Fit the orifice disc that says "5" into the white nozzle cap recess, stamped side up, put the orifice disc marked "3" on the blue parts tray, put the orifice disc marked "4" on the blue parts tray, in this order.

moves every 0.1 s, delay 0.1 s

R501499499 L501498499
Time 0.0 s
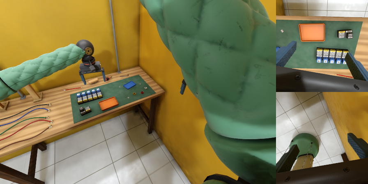C542 R578613379500600500596500527110e496471336 L431614402500600500404500473110e346573309

R501501499 L501500499
R502507499e498515505 L501506499e504510504
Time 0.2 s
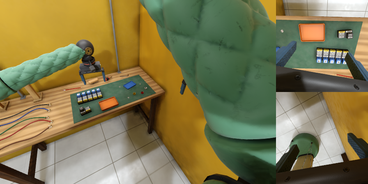C542 R578613379500600500596500527110e496471336 L431614402500600500404500473110e346573309

R502515499e498523505 L501514499e504518504
R502522499e498530505 L502521499e504525504
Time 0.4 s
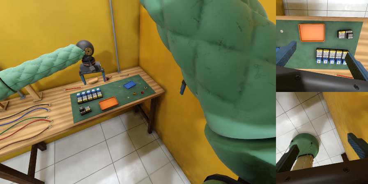C542 R578613379500600500596500527110e496471337 L431614402500600500404500473110e346573309

R501526500e498532507 L502525500e504527503
R501527499e499532507 L501526499e504528503
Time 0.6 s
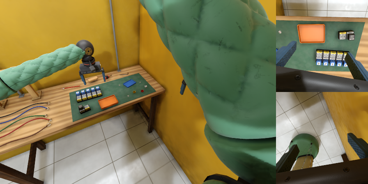C542 R578614379500600500596500527110e496472337 L431615402500600500404500473110e346573309

R501523499e498530506 L501523499e504526503
R502521499e498529505 L501521499e504525503
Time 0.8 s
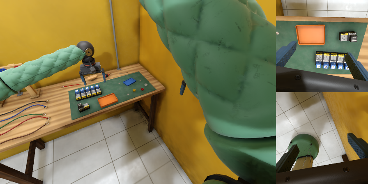C542 R578615379500600500596500527110e496472337 L431615402500600500404500473110e346574309

R502520499e498529504 L502519499e504524504
R501521499e498530504 L502520499e504525504
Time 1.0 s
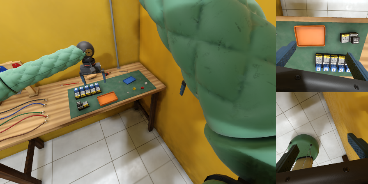C542 R578614379500600500596500527110e497472338 L431615402500600500404500473110e346573309

R501521499e497530504 L502520499e504525504
R501522499e497530505 L501521499e504526503
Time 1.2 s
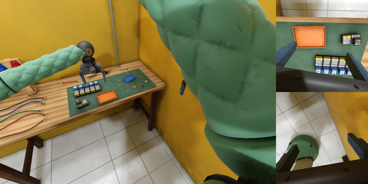C542 R578614379500600500596500527110e496472338 L431615402500600500404500473110e346573309

R502520499e497529505 L501519500e504524503
R501515499e497526502 L501515500e504521504
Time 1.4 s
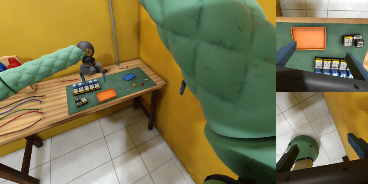C542 R578614379500600500596500527110e496472338 L431615402500600500404500473110e346574309

R501509499e497520501 L501508499e504515504
Re497512502
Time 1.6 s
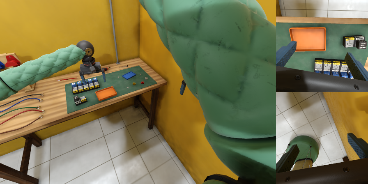C542 R578613379500600500596500527110e496471336 L431614402500600500404500473110e346573309

hold
hold
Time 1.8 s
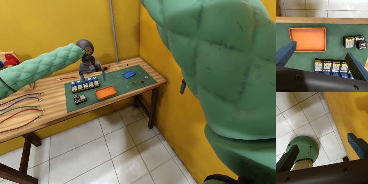C542 R578613379500600500596500527110e496471336 L431613402500600500404500473110e346573310

hold
L502500500500499500482
